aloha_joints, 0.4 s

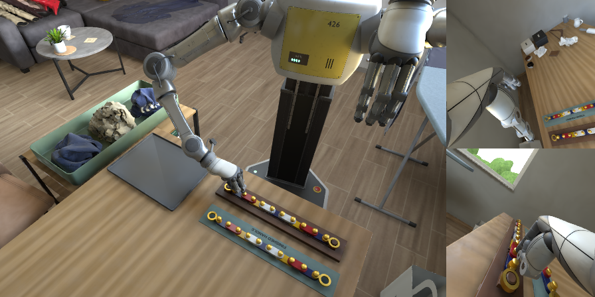R joints 33 58 -79 98 -20 21 64, 479 -122 55, 6 44 -89, 21 87 45, 0, tips 22 47 87, 18 57 136, 6 47 80, -10 43 71. L joints 100 63 -58 122 83 -96 81, 579 128 582, 0 0 -100, -100 0 0, 104, tips 9 10 133, 25 -112 135, 6 -113 135, -11 -113 131. Torso joints 775. Base. Camera 1056 45 863, -66 -27 -71, -37 93 -1
[1.740, 1.092, -1.019, 2.138, 1.450, -1.677, 1.417, 1.00, 0.009, 0.010, 0.133, 0.025, -0.112, 0.135, 0.006, -0.113, 0.135, -0.011, -0.113, 0.131, 0.584, 1.019, -1.375, 1.707, -0.341, 0.367, 1.117, 0.00, 0.022, 0.047, 0.087, 0.018, 0.057, 0.136, 0.006, 0.047, 0.080, -0.010, 0.043, 0.071, 0.775, 0.000, 0.000, 0.000]

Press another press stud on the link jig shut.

[1.745, 1.093, -1.017, 2.140, 1.454, -1.681, 1.419, 1.00, 0.009, 0.010, 0.133, 0.025, -0.112, 0.135, 0.006, -0.113, 0.135, -0.011, -0.113, 0.131, 0.612, 1.021, -1.405, 1.728, -0.355, 0.327, 1.145, 0.00, 0.023, 0.047, 0.087, 0.019, 0.047, 0.133, 0.006, 0.047, 0.080, -0.010, 0.044, 0.072, 0.774, 0.000, 0.000, 0.000]
